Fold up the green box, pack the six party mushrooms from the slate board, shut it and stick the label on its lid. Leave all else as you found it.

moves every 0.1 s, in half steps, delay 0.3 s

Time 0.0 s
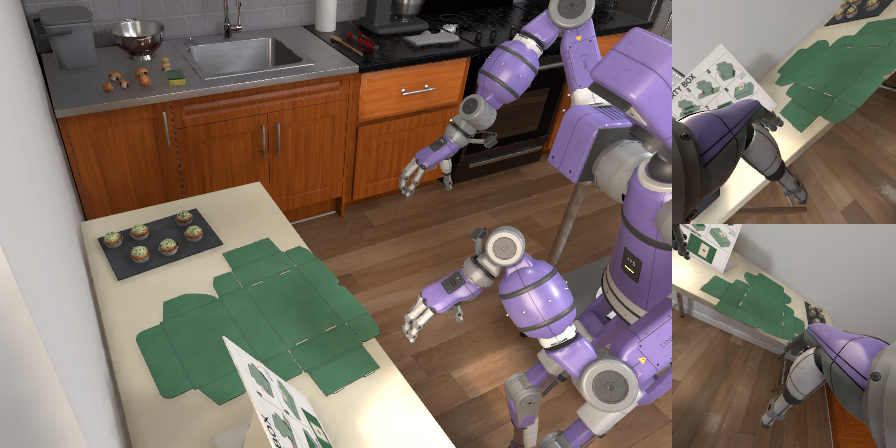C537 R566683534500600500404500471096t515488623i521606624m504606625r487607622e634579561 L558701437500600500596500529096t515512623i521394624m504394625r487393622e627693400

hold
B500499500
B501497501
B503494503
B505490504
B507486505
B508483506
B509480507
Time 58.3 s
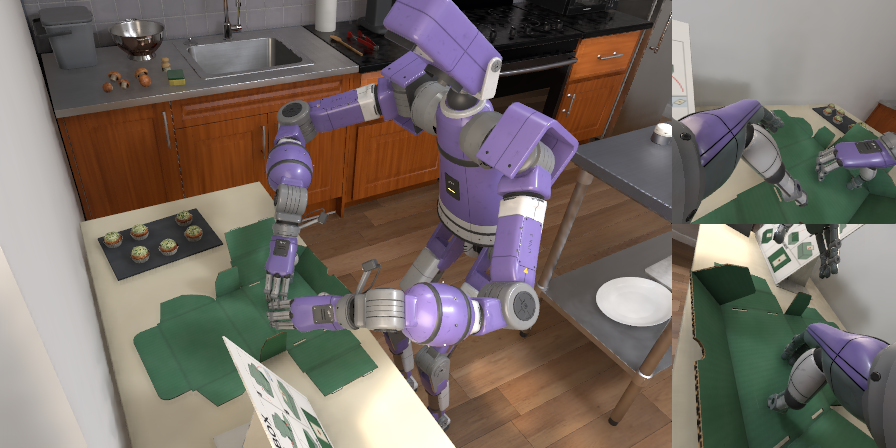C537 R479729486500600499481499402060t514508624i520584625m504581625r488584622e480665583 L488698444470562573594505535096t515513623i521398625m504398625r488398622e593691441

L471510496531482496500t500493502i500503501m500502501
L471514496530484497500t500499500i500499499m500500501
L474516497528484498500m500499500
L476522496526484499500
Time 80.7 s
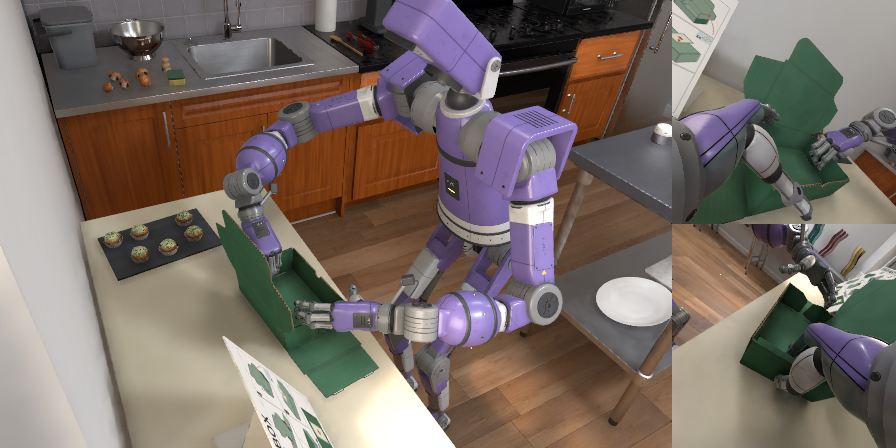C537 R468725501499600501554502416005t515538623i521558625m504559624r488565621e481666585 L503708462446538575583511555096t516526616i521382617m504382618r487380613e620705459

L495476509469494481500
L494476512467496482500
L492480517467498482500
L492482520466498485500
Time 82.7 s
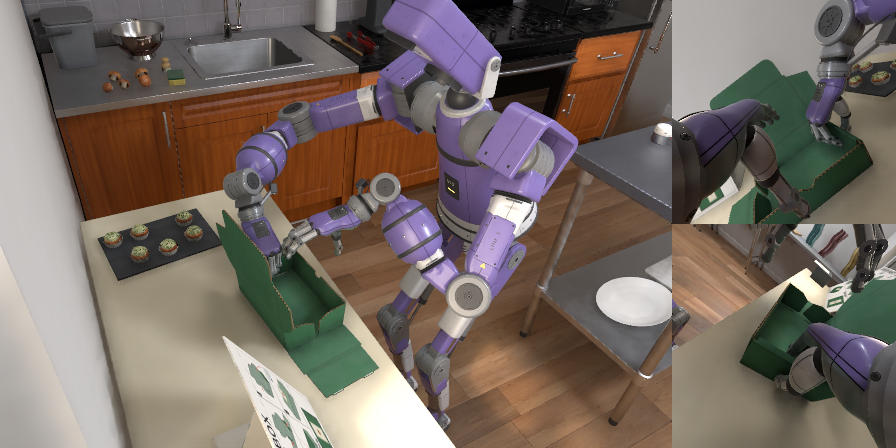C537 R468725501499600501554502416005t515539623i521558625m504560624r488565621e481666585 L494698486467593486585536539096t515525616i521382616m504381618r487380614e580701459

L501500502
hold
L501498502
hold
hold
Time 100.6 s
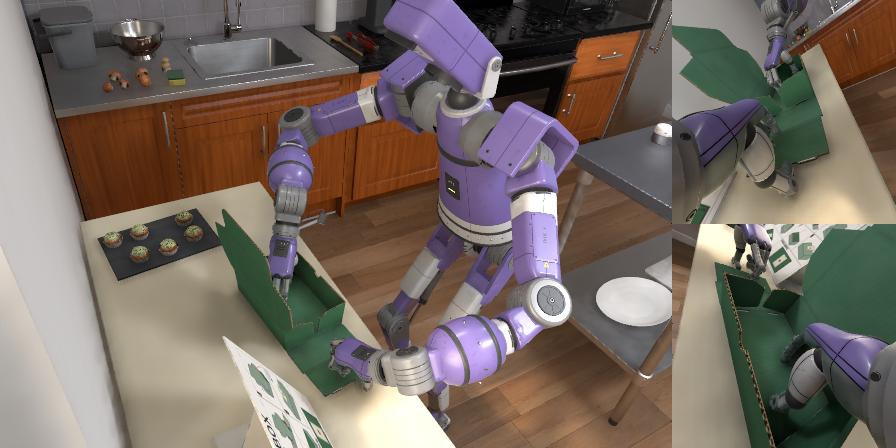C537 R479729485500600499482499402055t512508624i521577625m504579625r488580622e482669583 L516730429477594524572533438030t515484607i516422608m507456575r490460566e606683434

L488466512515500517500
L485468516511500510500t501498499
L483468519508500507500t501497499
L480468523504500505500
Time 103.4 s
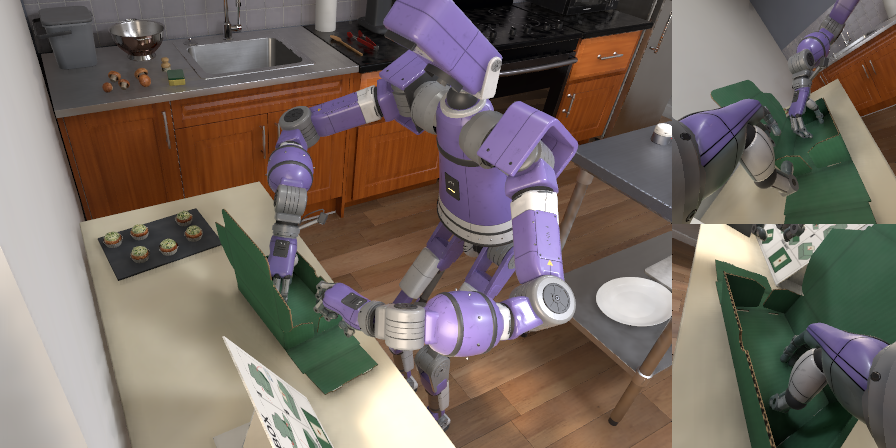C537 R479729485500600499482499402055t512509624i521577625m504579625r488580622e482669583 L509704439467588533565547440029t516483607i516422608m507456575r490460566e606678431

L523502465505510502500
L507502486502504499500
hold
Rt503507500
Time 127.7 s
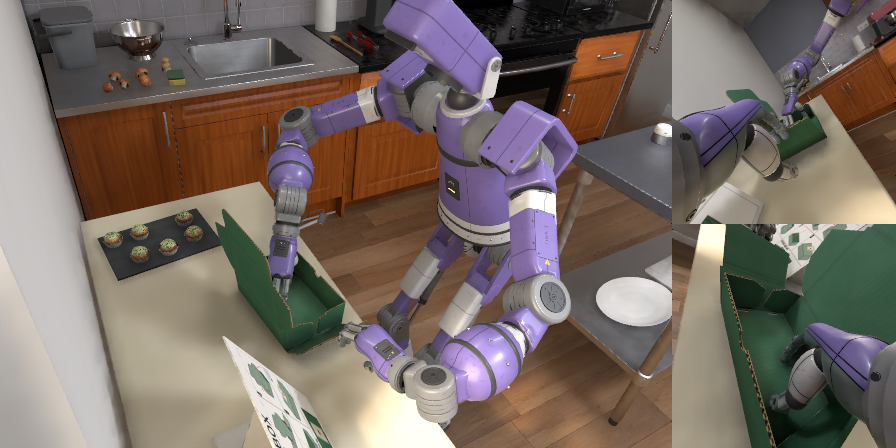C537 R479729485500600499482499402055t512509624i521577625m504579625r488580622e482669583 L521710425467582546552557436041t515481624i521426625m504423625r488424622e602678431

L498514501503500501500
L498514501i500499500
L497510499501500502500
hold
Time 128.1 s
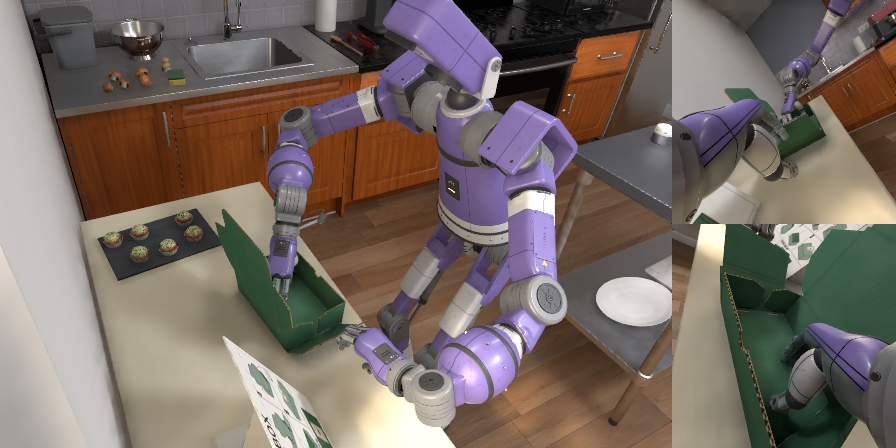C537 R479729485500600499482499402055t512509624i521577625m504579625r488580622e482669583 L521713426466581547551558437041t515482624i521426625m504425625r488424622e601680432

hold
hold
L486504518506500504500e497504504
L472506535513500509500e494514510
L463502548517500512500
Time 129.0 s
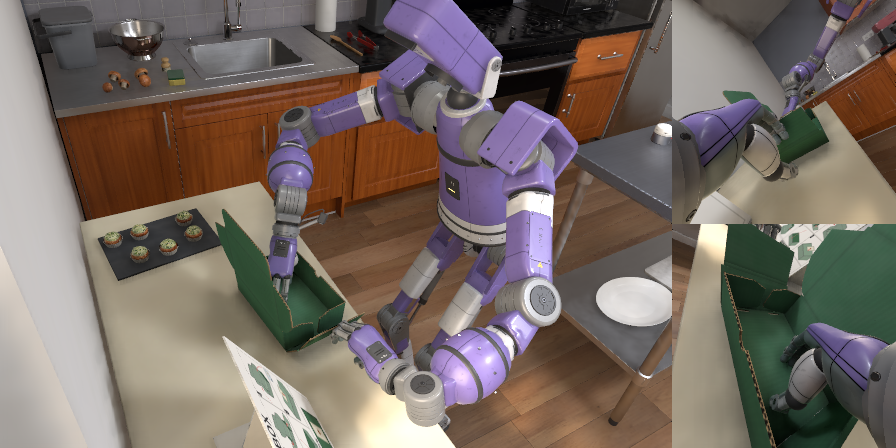C537 R479729485500600499482499402055t512509624i521577625m504579625r488580622e482669583 L515714434460574554547567443042t515482624i521425625m504425625r488424622e599684435

L457498558503500501500
L458502555
L463506548
L471508536496498497500
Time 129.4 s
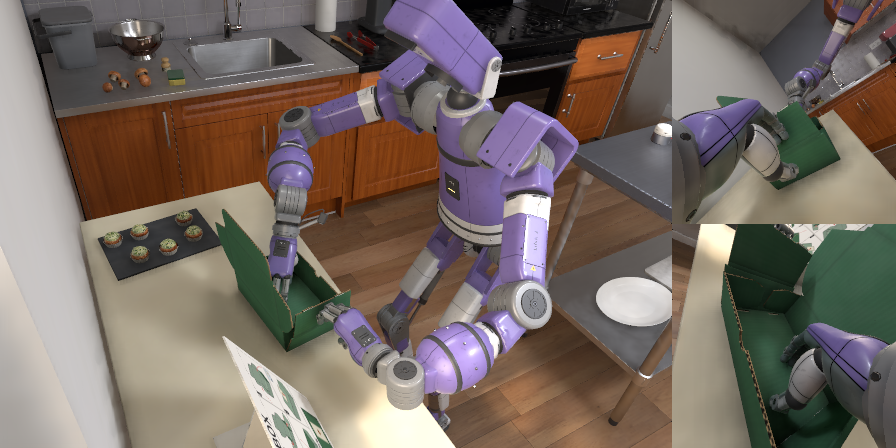C537 R479729485500600499482499402055t512509624i521577625m504579625r488580622e482669583 L507712445457570558544572446042t515482624i521425625m504425625r488424622e597688438

L478510528490500494500e496496497
L483512521483500488500i500496501
L487512515478500482500i500496501
L490512511472500478500i500499500
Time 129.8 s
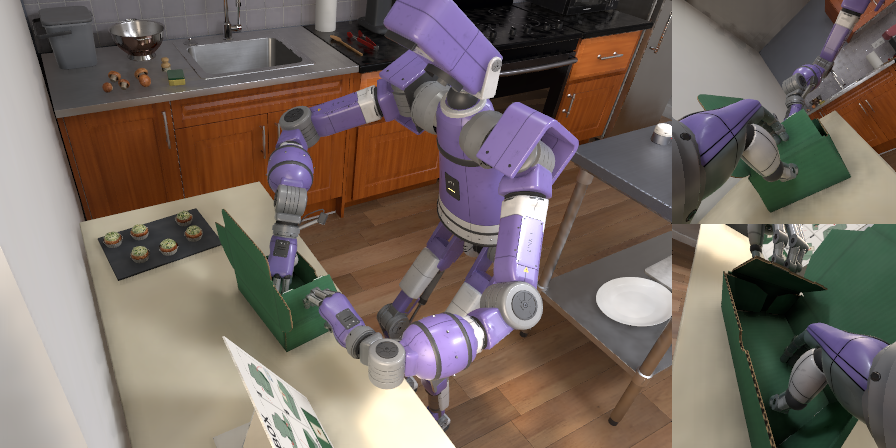C537 R479729485499600499482499402055t512509624i521577625m504579625r488580622e482669583 L501712454458571557545571445040t515482624i521428625m504425625r488424622e595690440

Rt503506500 L490510511467502473500m500499501
L489510510464502471500
L489510510461502470500i500501500
Rt503506501 L489512510460500468500m500500501
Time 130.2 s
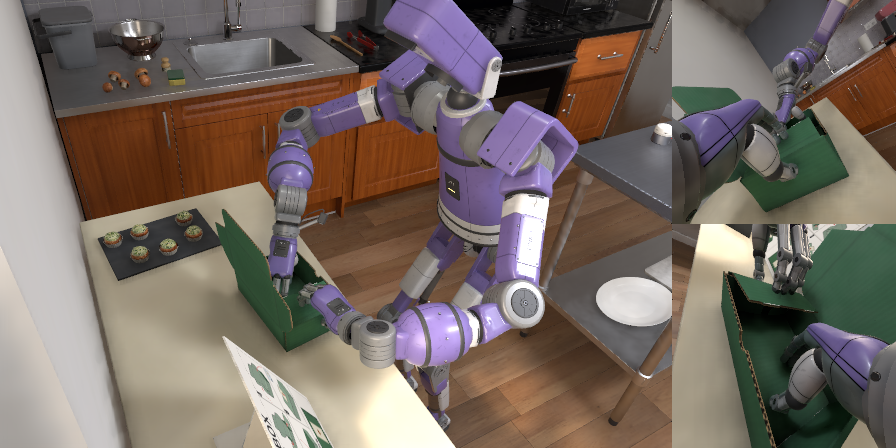C537 R479729485500600499482499402055t512509624i521577625m504579625r488580622e482669583 L499715457468584544552554434042t515482624i521424626m504425625r488424622e594685437

L492514511456500463500
L492516511453502461500
L491518509450502460500
Rt503508500i500501500 L492518506448502460500t500499500e423458510
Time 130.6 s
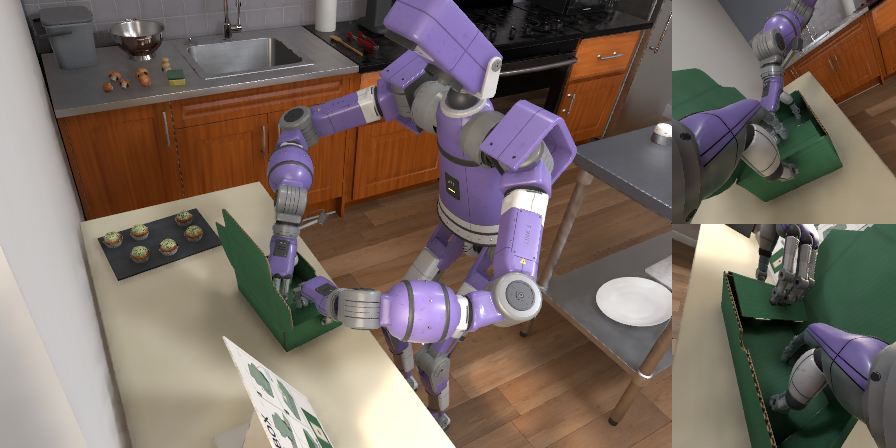C537 R479729485499600499482499402055t512509624i520577625m504579625r488580622e482669583 L498716458488597519560522424042t515482624i521425625m504425625r488424622e587677433

L493516503452502463500
L496510500468502475500
hold
L498502496
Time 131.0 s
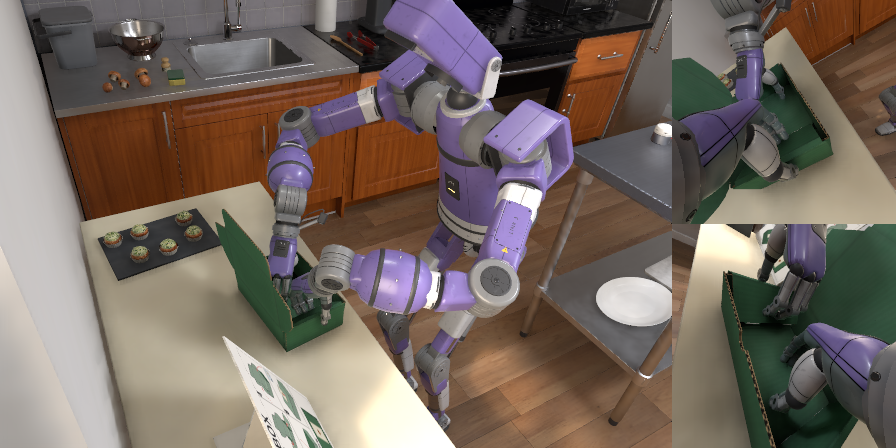C537 R479729485500600499482499402055t512509624i521577625m504579625r488580622e482669583 L498720459515597484559478423042t515482624i521425625m504424626r488424622e573670435

L498502496500500500500
Rt503507500 Lm500501500
Lt500498500
hold
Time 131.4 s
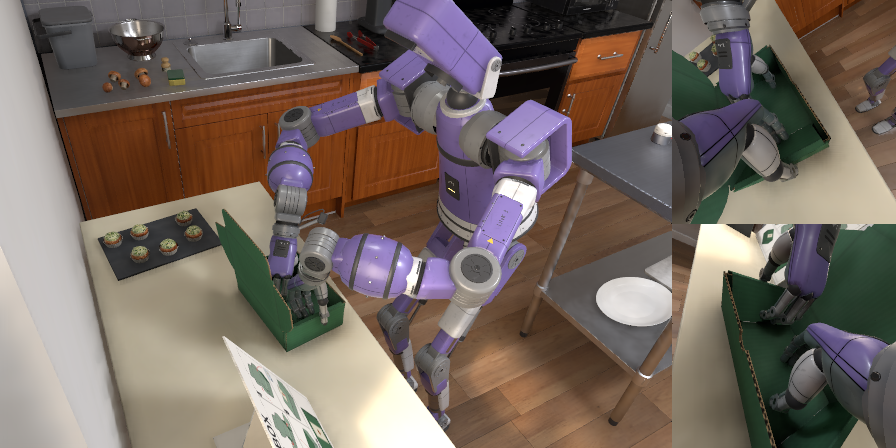C537 R479729485499600499482499402055t512509624i521578625m504579625r488580622e482669583 L498720459522594475557466425042t515482624i521425625m504424626r488424622e570669436

hold
Lm500502499
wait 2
L496508495499500498500t500499500i500505500m500501500r500505500
L495514494496500497500
L497516493499500498500i500505500r500505500
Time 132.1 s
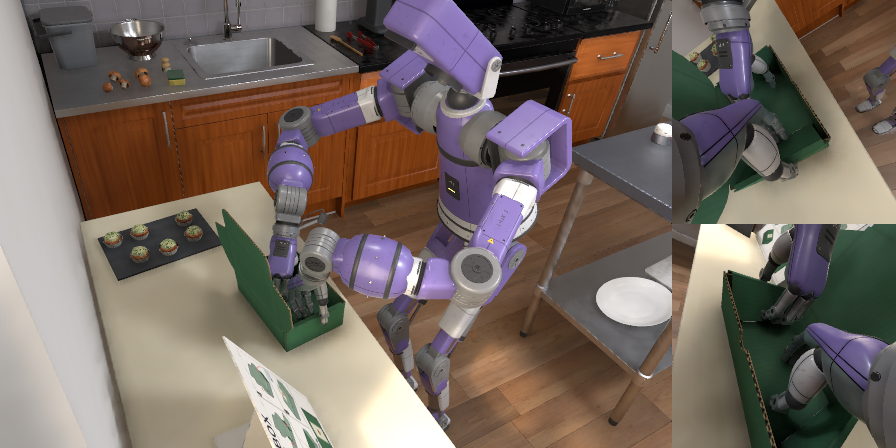C537 R479729485499600499482499402055t512509624i521577625m504579625r488580622e482669583 L498720458522594475557466425042t515482624i521425625m504424625r488424622e570669436

L500516491503500501500t500498500i500501500r500504500
L502514490506498504500t500491499i500503500m500502500
L505514491507498506500
L505512491508500507500t500493499i500504499m500503499
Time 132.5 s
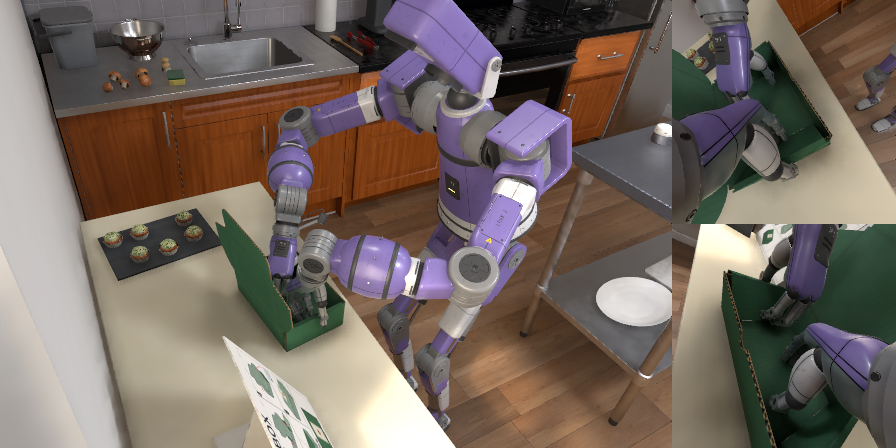C537 R479729485500600499482499402055t512509624i521578625m504579625r488580622e482669583 L498722458523594474557465425039t515482625i521430625m504425625r488429622e570669436

L503510492511500508500i500505499m500503500r500502499
L505510491513500509500t500497500i500505499m500503500r500501500
L505510491516500510500t500496500i500503500
L506508488516500510500i500503500m500502500
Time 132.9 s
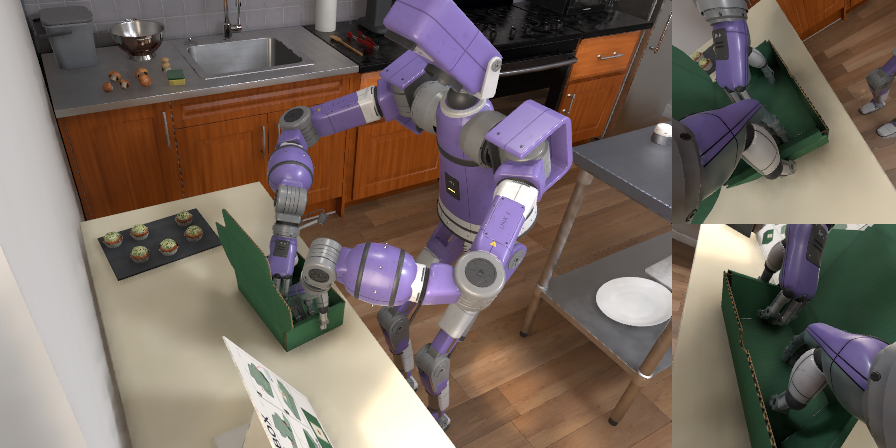C537 R479729485500600499482499402055t512509624i521578625m504579625r488580622e482669583 L499724457519596479558472424029t515475624i521433625m504428625r488432622e574671435

L506508488514500511500t500496499i500504499m500502499r500501500
L505506491514500511500t500497499i500504499m500503499
L504504494513502509500t500497499i500505499
L504504494510502506500t500497499m500502500r500501500
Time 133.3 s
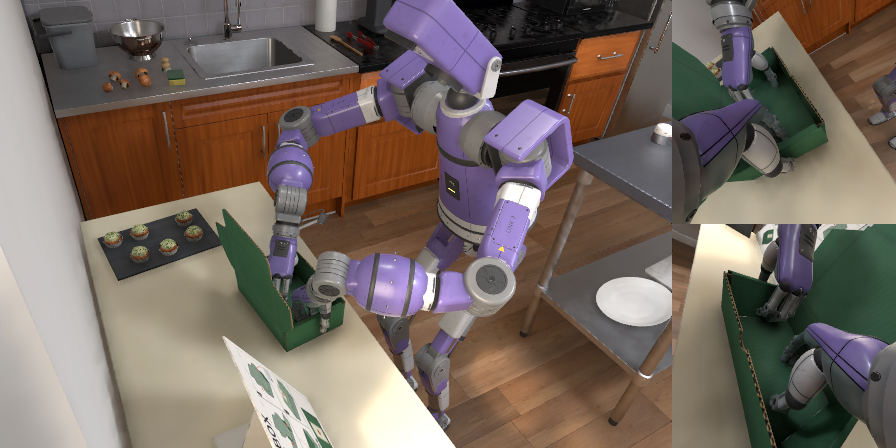C537 R479729485500600499482499402055t512509624i521578625m504579625r488580622e482669583 L499725455512599490560485422023t515471624i521435625m504431625r488432622e579674434

L502504495t500497499i500506499
Lt500496499m500502500r500501500
R499502498500500500500 L499502498500500500500t500495499i500508498r500502499
Lt500494499m500503500
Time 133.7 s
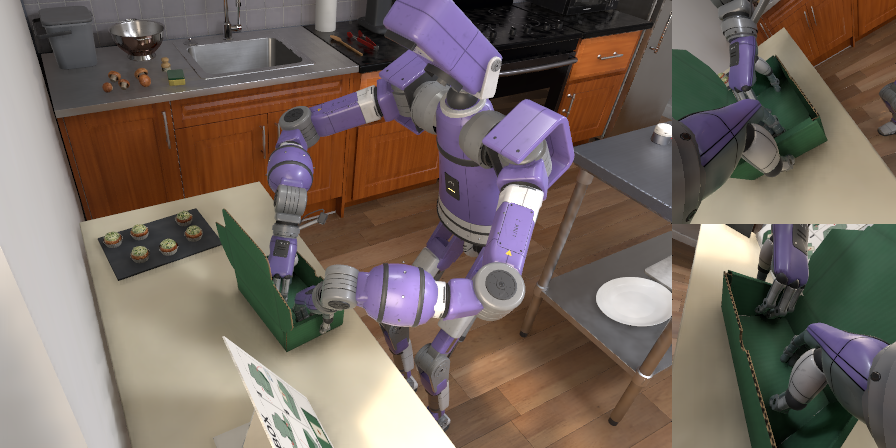C537 R479729485500600499482499402055t512509624i521578625m504579625r488580622e482669583 L500725455505600497560495420019t516468622i521435625m504433624r488433622e582675434

Lt501493499i499509498
Lt501490498i499509498
Lt501489497i499510498m500503499
Lt501487496i500511497m500504499
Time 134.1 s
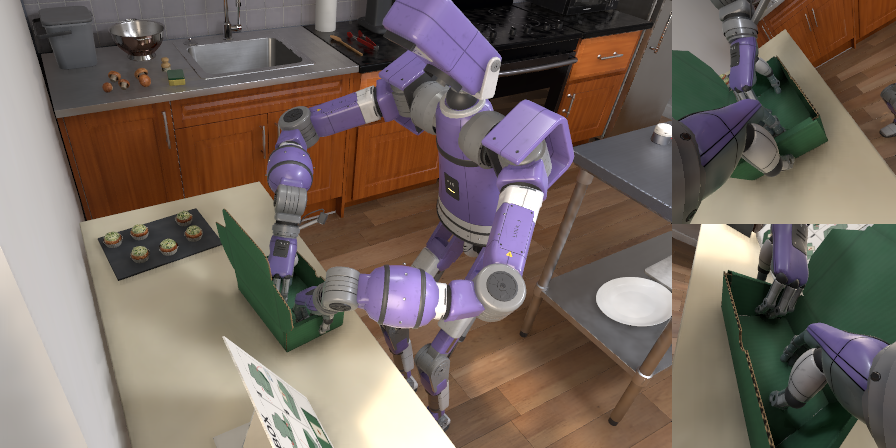C537 R479729484500600499482499402049t515515624i521578625m504579625r488580622e482669583 L500725455505600497560495420017t516467623i521436625m504434625r488434621e582675433

Ri500501501 Lm500505499
Rt500500501 Li500511497
Lt501487496
R499512503m500501500 L500502500501500502500
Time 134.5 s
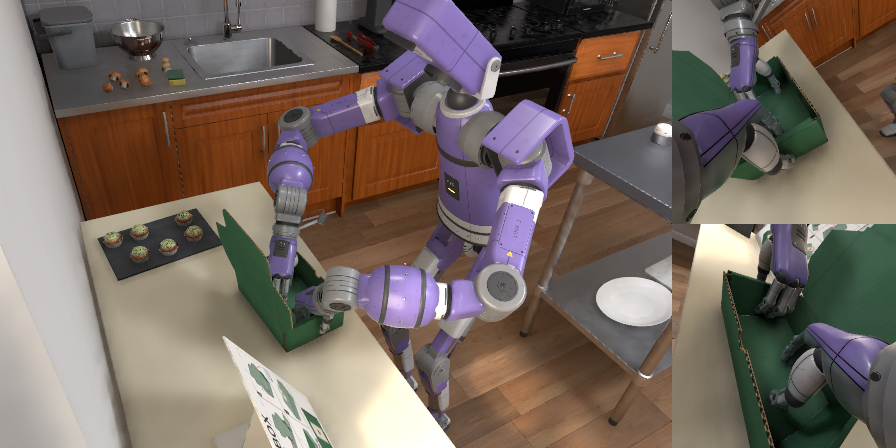C537 R479729485499600499482499402049t515515624i521578625m504579625r488580622e482669583 L500725455505600497560495420015t515466623i521437625m504436625r488435621e582675434

R499526507502502499500t500499500 L501500497500500504500
R498532510504502498500t500498500i500501500 L501500497500500504500
L501502497502500504500
L499502498504502503500t501488496i499511497m500504499
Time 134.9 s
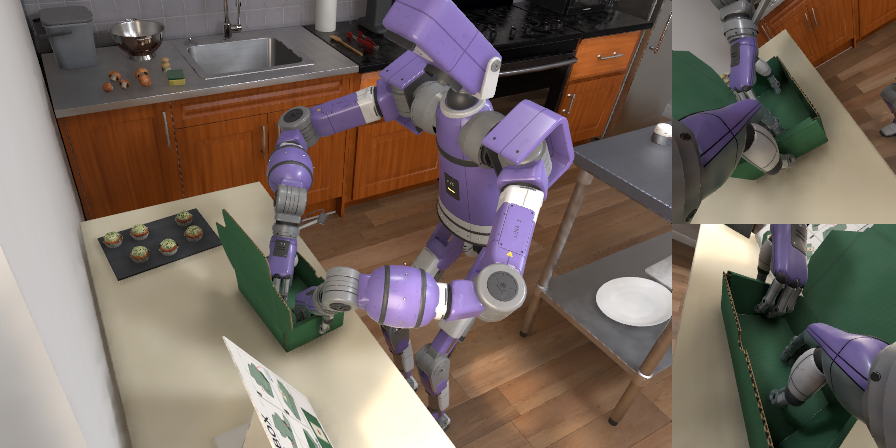C537 R479728484499600499482499402050t515515624i521579626m504580625r488580622e482669583 L500725455504600497560496420013t516466623i521439625m504437625r488435621e583675433

R500532509t501497500
Ri501501499
hold
Rt501497501i501502500
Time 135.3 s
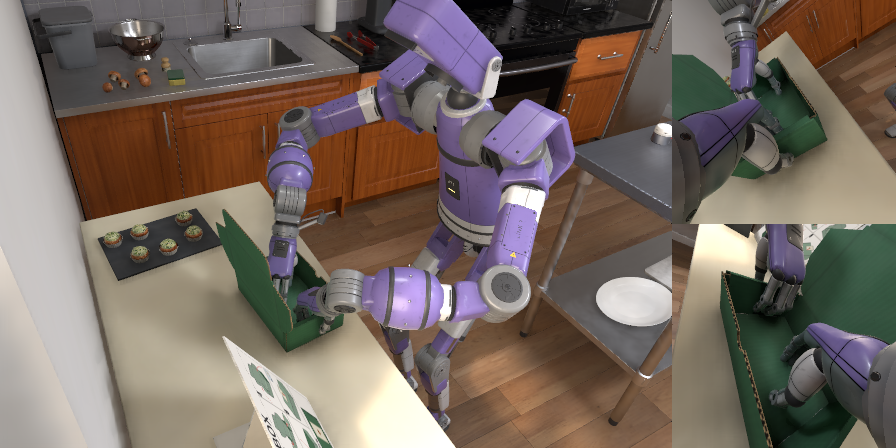C537 R479729484500600499481499402050t515515624i521580626m504580625r488580622e482669583 L500725455501600499560498420011t515464623i521439626m504437625r488435621e584676433

hold
Rm500501501
Rt500496502 Lt501487496i500511497m500504499
R501520511500502500500
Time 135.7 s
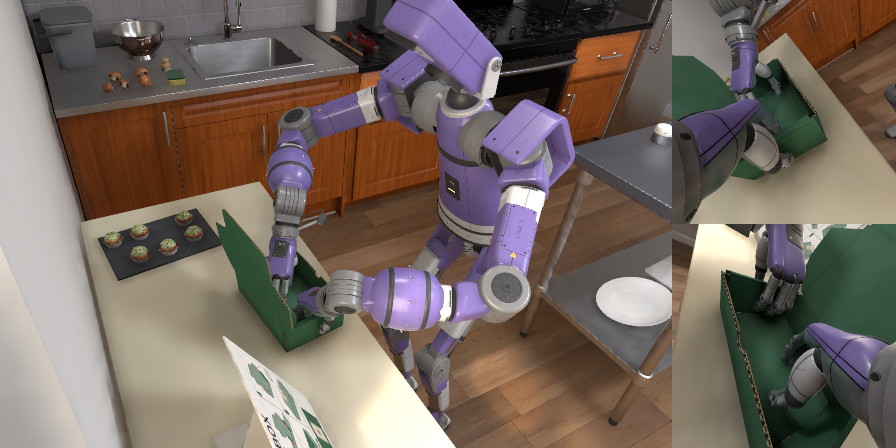C537 R479729484500600499481499402051t515514624i521580625m504580625r488580622e482669582 L500725455501600499560498420011t515464623i521439626m504438625r488435621e584676433

R501498511500504500500i500501501
R503464512494512501500
R507420510485520505500t501494500i499499500m500499500
R515398508481528507500t500500499
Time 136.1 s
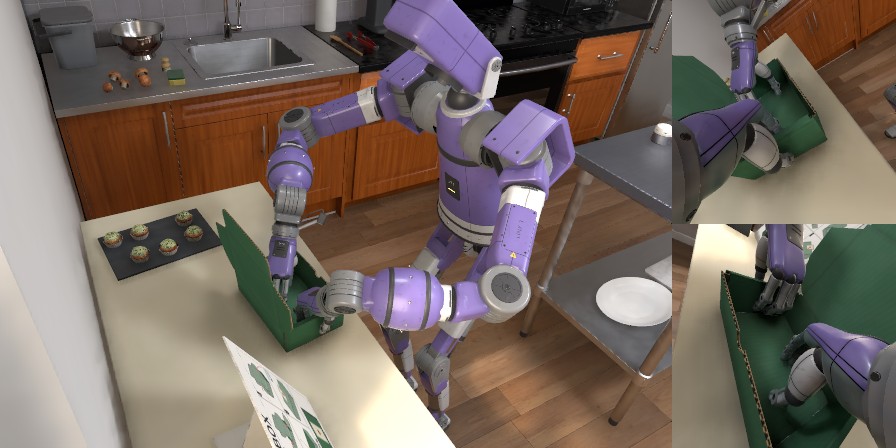C537 R479728485500600500481500402050t515517625i522581625m504581625r488580622e482669583 L500725454501600499560498420009t515464623i521440626m504439625r488435621e584676433

R521406508481530507500t500502499e498486523 Lt501487495i499511496m500504498
R528430502482532509500t500503499e500498509
R535446499483532510500
R542464496483532510500
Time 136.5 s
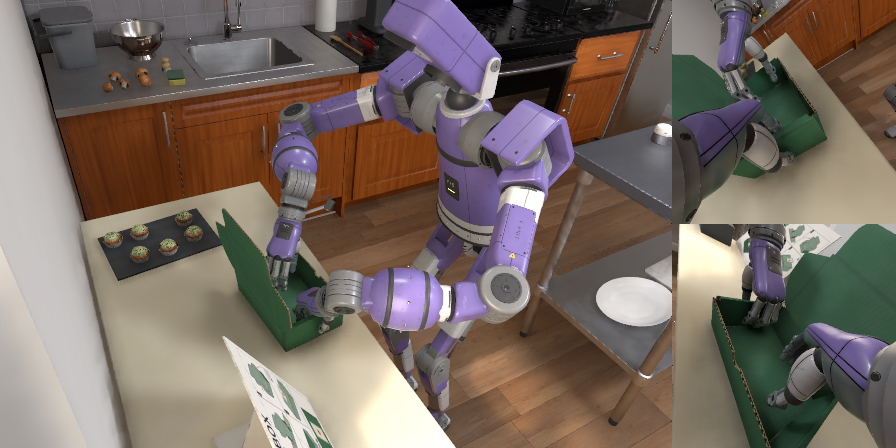C537 R481713487496600491466490406055t515511625i521580626m504581626r488580622e482667589 L500725454501600499560498420007t516462623i521441626m504440625r488435621e584676433

R544472495484534512500 L500500500
R545478492484534512500
R547478491482532513500
R537482494486526509500
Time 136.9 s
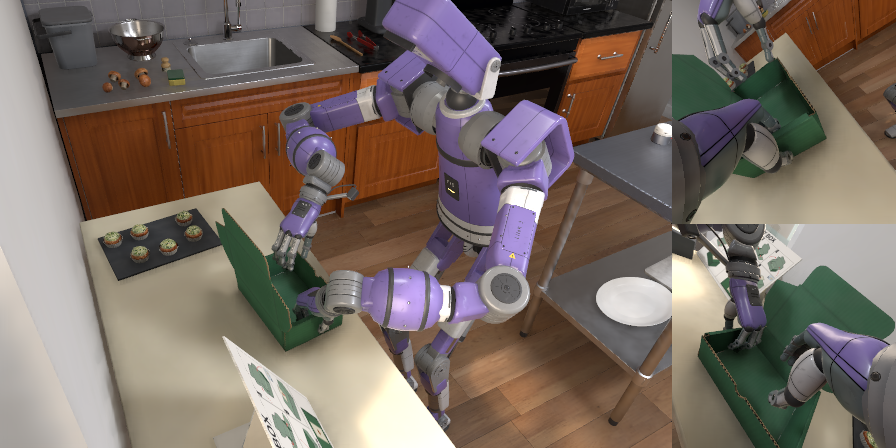C537 R488702486486597480447475419052t515513624i521580625m504581626r488580622e483671586 L500725454501600499560498420005t516461622i521442625m504440624r488435621e584676433

R519492498494514505500
hold
hold
hold
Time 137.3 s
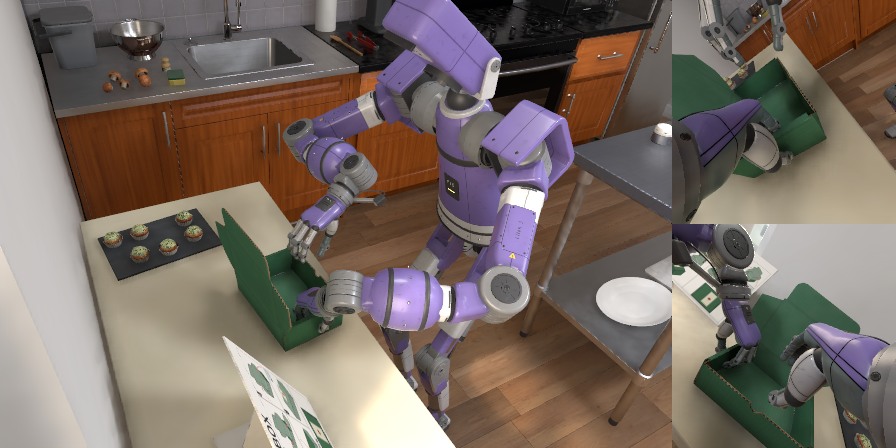C537 R495698485474593474434463435052t515513624i521580625m504581626r488580622e486678577 L500725454501600499560498420005t516461622i521442625m504440624r488435621e584676433

Rt504502501i501504500
Rt529517499i502519498m500511501r499505500
Rt550540486i503541489m500535500r498517500
Rt548560468i504548481m500556489r497540494
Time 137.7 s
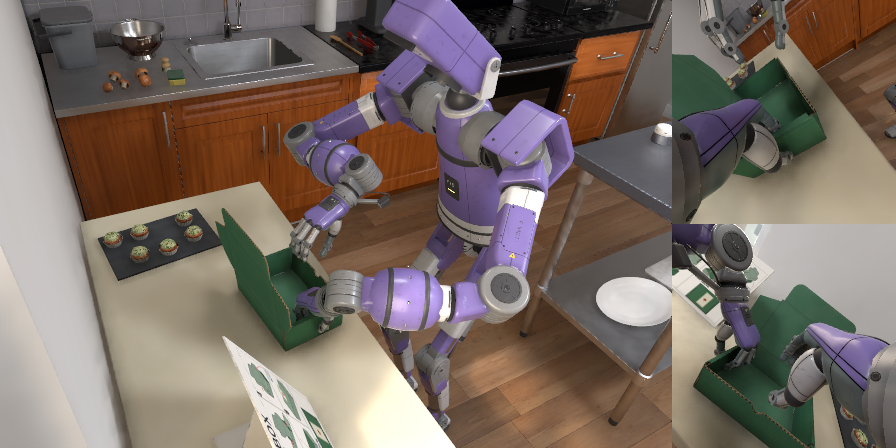C537 R495698485473593474434463435052t516514624i521581625m504581626r488580622e486678577 L500725454501600499560498420005t516461622i521442625m504440624r488435621e584676433

Rt519568456i504540476m500556477r496553480
Rt489555462i503522483m500537477r496543477
Rt483532476i501510490r498523483
Rt494509492i499500501m500504497 Lt500489496
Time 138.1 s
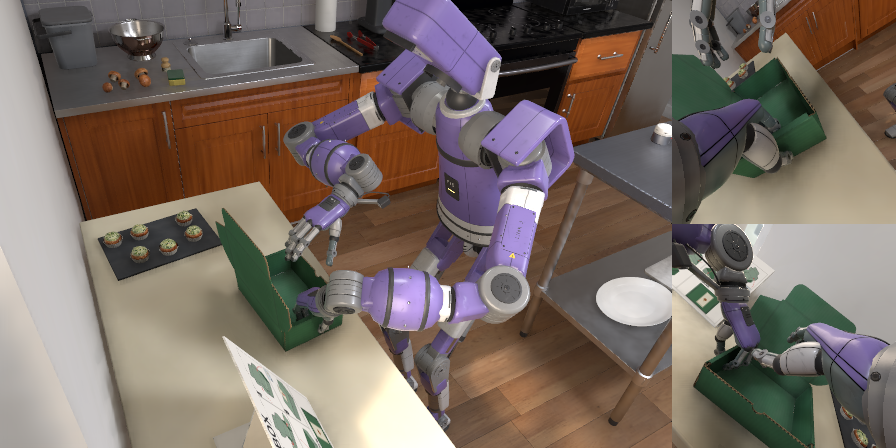C537 R495698485473593474434463435047t573572596i525632608m504636617r485621616e486678577 L500725454501600499560498420005t516461622i521442625m504440624r488435621e584676433

Rt498494504i493477518m500478516r500493506
Rt495479513i491445529m500430521r502454521
Rt483465513i492420521m501400487r505411504
Rt472456503i498431507m502420457r507412464
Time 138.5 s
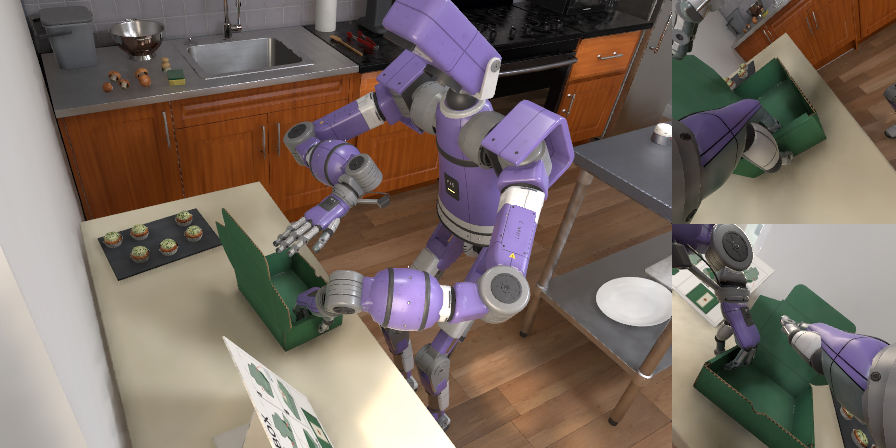C537 R495698485473593474434463435026t559601576i524636605m504648609r483642601e486678577 L500725454501600499560498420005t515461622i521442625m504440624r488435621e584676433

Rt472462494i501457496m501462456r506447447
Rt481477494i501486497
Rt491490497i500497499m501498493
Rt497497499i500499500m501500495r500499497
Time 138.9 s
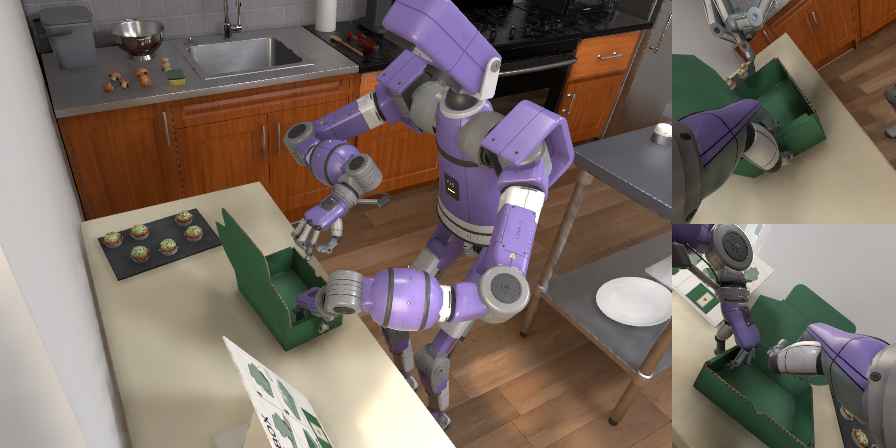C537 R495698485473593474434463435000t532556585i517552626m505545584r490542580e486678577 L500725454501600499560498420005t515461622i521442625m504440624r488435621e584676433

R512508479t497497498i499501500
R535518443496500502500i500499500r500500499e518518436
R555528414495500504500e531526406
R559532406495500504500t499500500e541526399
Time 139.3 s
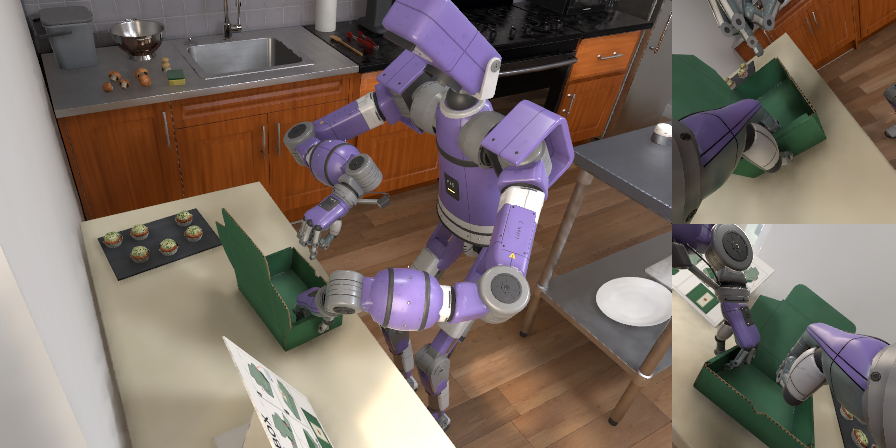C537 R496698483473593474434463435000t523545581i517550625m507543575r490540567e486678576 L500725455501600499560498420005t515461622i521442625m504440624r488435621e584676433

R549538421497500504500e541526423
R533548449497500504500e533524458
R518548474
R507540492
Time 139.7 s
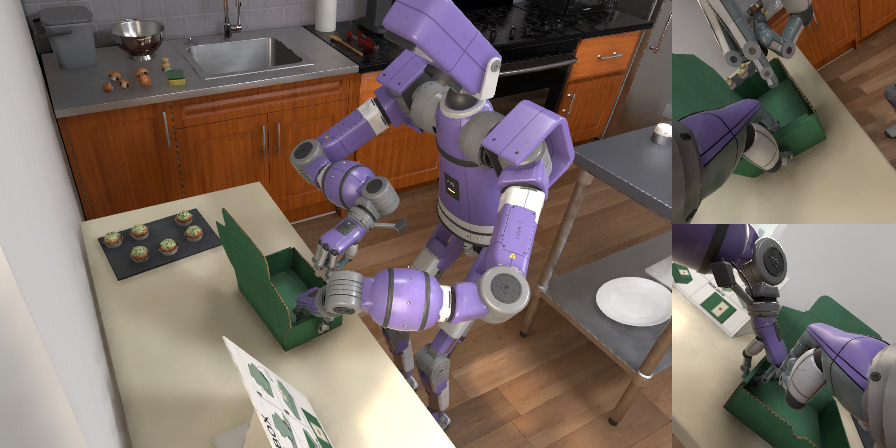C537 R506705466471591472435459436000t521544580i517548625m507544575r490540566e494684558 L500725454501600499560498420005t515461622i521442625m504440624r488435621e584676433

R502526499
R500520500
R498522501
R498528501
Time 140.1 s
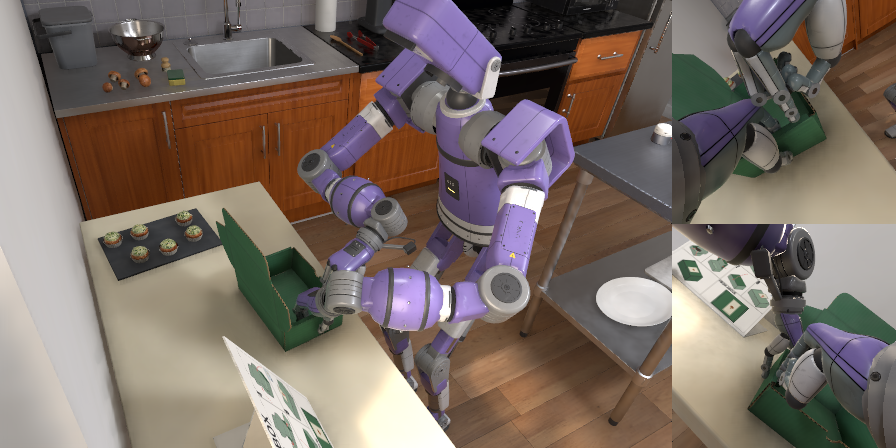C537 R509712463470591471435458436000t521544580i517548625m507544575r490540566e497687556 L500725454501600499560498420005t515462622i520442625m504440624r488435621e584676433

R496530502i500499500
R496532502
R495534503
hold
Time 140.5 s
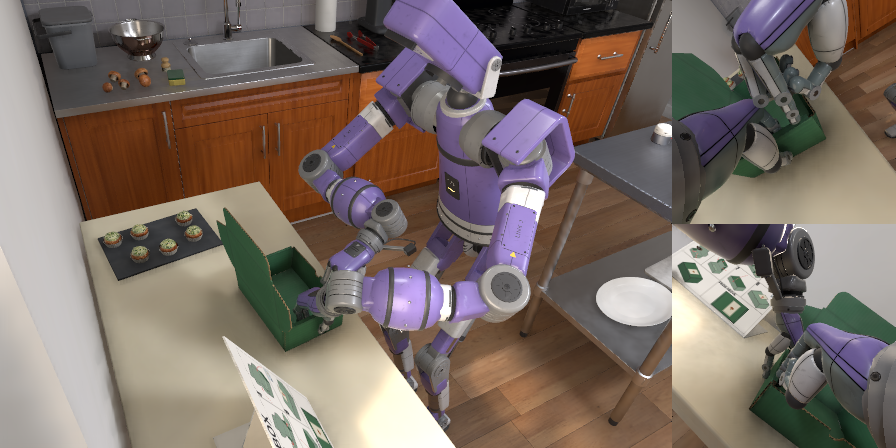C537 R509713463469590469436456437000t521544580i517549625m507544575r490540566e498688556 L500725454501600498560498420005t515462622i520442625m504440624r488435621e584676433

R496534502
Ri500499500
hold
R495532503505500497500
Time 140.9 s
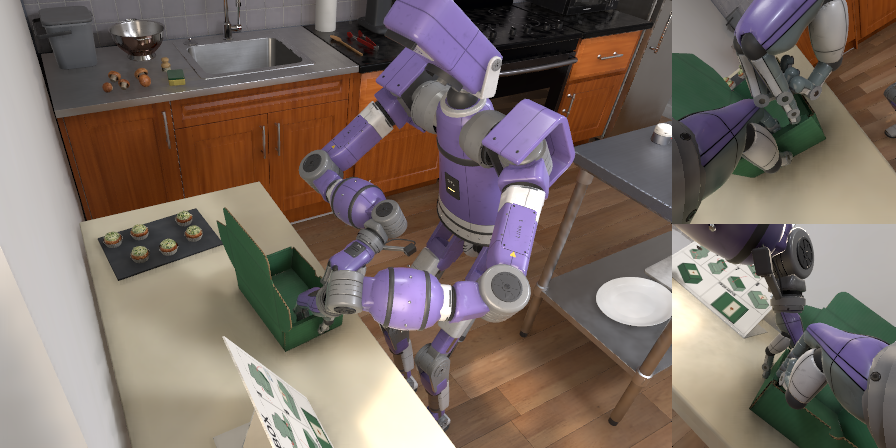C537 R509713463469590468436456437000t521544580i517549625m507544575r490540566e498688557 L500726454501600498560498420005t514462622i520442625m504440624r488435621e584676433

Ri500497499
hold
Ri501496499
Lt501495498i500505498m500501499
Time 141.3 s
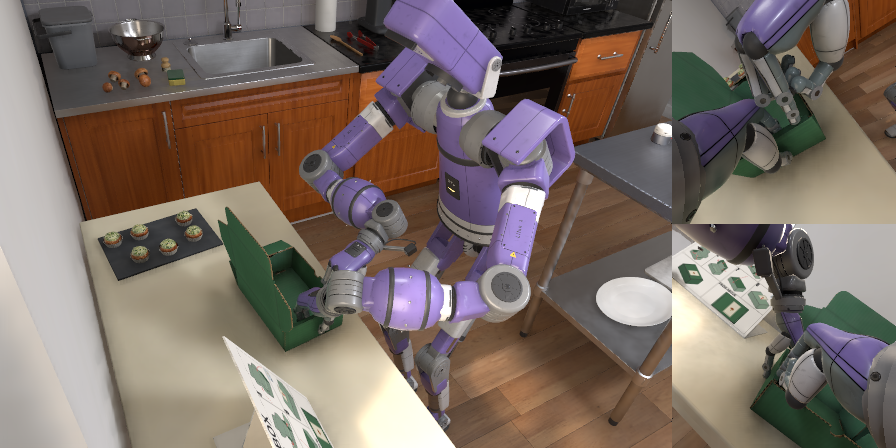C537 R509713463469590468436456437000t521544580i517550625m507544575r490540566e498688557 L500726454501600498560498420005t514462622i520442625m504440624r488435621e584676433

R496530500i501496498 Lt500501500i500501500m500501500
R496524500 Li500499500m500499500r500499500
R496516500i500497499 Lt500501500i500498500m500498500r500498500
R496510502 Lt500501500i500497500m500497500r500497500
R498506501e495494498 Lt500502500i500497500m500496500r500496500
R498504501 Lt500510501i500490500m500492501r500492500
